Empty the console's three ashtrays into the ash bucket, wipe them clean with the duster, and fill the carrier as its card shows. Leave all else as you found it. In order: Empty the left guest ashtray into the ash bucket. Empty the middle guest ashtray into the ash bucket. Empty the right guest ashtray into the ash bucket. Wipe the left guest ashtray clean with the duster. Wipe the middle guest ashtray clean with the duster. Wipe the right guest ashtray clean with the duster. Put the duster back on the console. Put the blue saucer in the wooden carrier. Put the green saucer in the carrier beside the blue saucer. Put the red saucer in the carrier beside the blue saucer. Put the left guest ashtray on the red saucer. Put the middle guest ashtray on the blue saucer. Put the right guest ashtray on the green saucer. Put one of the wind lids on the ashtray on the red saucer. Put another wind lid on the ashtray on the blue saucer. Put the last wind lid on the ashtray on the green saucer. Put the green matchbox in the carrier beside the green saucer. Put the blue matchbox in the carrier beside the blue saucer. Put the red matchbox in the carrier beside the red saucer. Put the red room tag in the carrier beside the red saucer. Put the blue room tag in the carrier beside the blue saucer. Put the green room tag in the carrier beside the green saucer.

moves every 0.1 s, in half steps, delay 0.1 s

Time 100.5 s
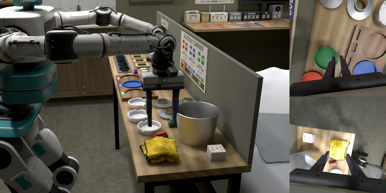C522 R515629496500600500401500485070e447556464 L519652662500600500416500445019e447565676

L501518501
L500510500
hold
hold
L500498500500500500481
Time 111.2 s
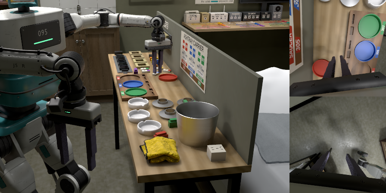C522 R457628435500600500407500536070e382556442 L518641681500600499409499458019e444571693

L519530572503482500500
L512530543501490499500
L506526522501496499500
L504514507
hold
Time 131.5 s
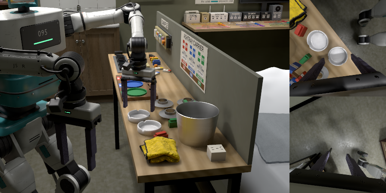C522 R457629435500600500407500536070e382556442 L494645567500600500407500536110e486558639

L500530500500502500500
L500536500
L500532500
L501522501
L500510500
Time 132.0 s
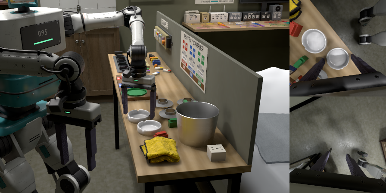C522 R457629435500600500407500536070e382556442 L494653567500600500407500537110e487561638

L500504500
hold
L500500500500500500460
L500500500500500500460
L500500500500500500460
hold
L500500500500500500460
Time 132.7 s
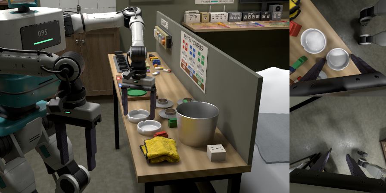C522 R457629435500600500407500536070e382556442 L494654567500600500407500537102e487562637

L500500500500500500490
L500500500500500500490
L500500500500500500490
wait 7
L500486500
L500472506500498500500
L497460527497490500500
L494454554497484500500
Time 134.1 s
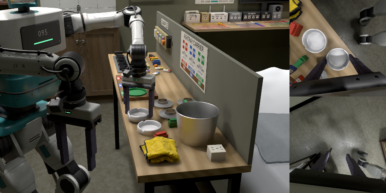C522 R457629435500600500407500536070e382556442 L494652568500600500407500537095e486561639

L492468580497476500500
L491486597496470501500e457498601
L489494604494468500500
L488494606496466498500
L487494608497466500500
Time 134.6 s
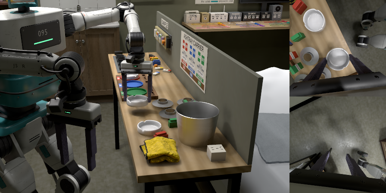C522 R457629435500600500407500536070e382556442 L492644590501600495401502513095e476559664

L489496607496466501500
L489496607496466501500
L490494606497466500500
L490494606497466500500
L490494606497466500500
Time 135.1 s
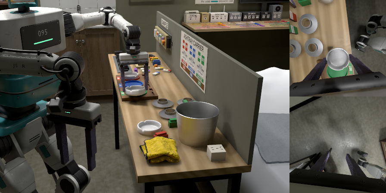C522 R457629435500600500407500536070e382556442 L489643619504600491402502480095e449569690

L489494607497468500500e389544535
L492494607496468498500
L490496606494466500500
L489496601497468500500
L491496586497474500500e438520500
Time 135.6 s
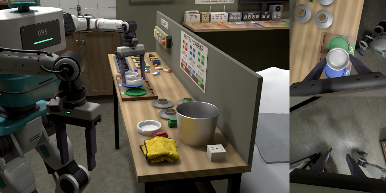C522 R457628435500600500407500536070e382556442 L486642649508599488413501450095e419579699

L494500565499480501500e456516499
L498508537500490500500e477508499
L499516514
L501516501
L501512499
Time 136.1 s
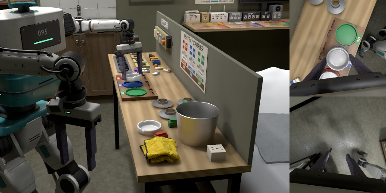C522 R457629435500600500407500536070e382556442 L485643664510599488422500438095e408583699

L500506500
hold
hold
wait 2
L500506500
L500512500
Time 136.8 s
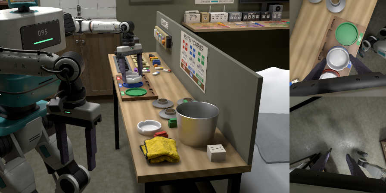C522 R457629435500600500407500536070e382556442 L485645664510599488422500438095e408582699

L500512500
L500510500
L499508501
L497504503
L497504503507500505500
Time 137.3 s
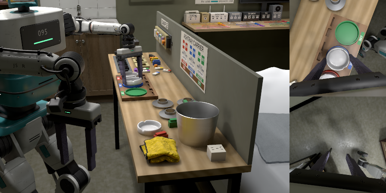C522 R457629435500600500407500536070e382556442 L485648664510599488421500438095e408582699

L500506500514500509500
L503508497516500512500
L501508499515500513500e551486500
L501504499510500508500e531494499
hold
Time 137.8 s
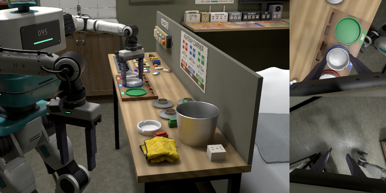C522 R457629435500600500407500536070e382556442 L485650664501600499422500438095e417579699

hold
hold
L500500500500500500510
hold
hold
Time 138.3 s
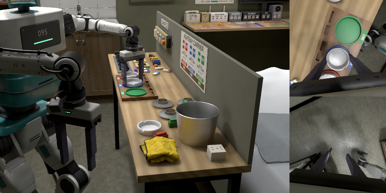C522 R457629435500600500407500536070e382556442 L485650664500600500422500438095e418578699

hold
L499498499
L499488499
L502476496500502500505
L505466476500506500500
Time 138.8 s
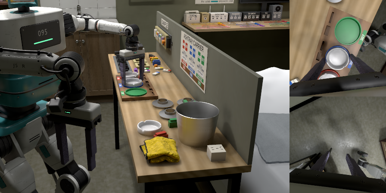C522 R457629435500600500407500536070e382556442 L485648663500600500422500438110e418578699

L508464449500510500500
L511478423500514500500
L515494403499518501500
L518500395499522501500
L518500395500522500500
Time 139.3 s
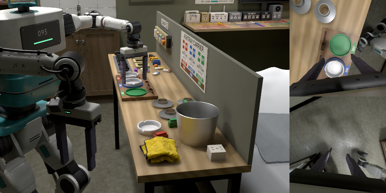C522 R457629435500600500407500536070e382556442 L488643645500600500414500449110e431574697

L517500393500522500500
L517500393500522500500
L518500395497522500500e590466438
L518500395497522500500e584464432
L518498395499522499500
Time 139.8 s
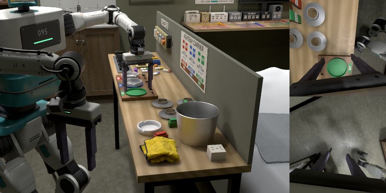C522 R457628435500600500407500536070e383556442 L493643615500600500405500468110e458565684

L518498395499522499500
L518500395497522500500
L517500396499522501500
L517500393500522500500e550484403
L518498395499522499500e540484402
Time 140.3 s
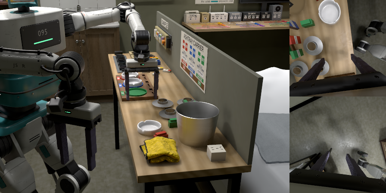C522 R457628435500600500407500536070e382556442 L498643586499600501401499489110e478559659

L518498395499520499500
L518500395499520499500
L518500395499522499500
L517500396497522500500
L516502405497520500500
